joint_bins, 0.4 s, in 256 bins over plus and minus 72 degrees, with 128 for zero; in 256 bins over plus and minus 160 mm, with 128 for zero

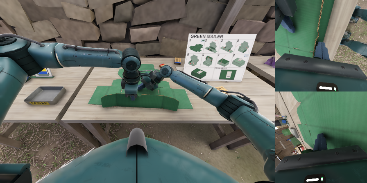R joints 60 28 -66 81 96 -57 39, 533 -1 795, 8 74 -66, 1 -66 -75, 0. L joints 99 20 -98 104 93 -82 -10, 409 20 852, 6 0 -100, -100 7 -6, 0. Torso joints 275. Base. Head 0 46. Camera 107 -1 1205, 70 0 -71, -1 -100 0

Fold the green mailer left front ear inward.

128 128 128 128 128 128 128 0 124 149 125 153 126 129 132 12 128 128 128 128 128 128
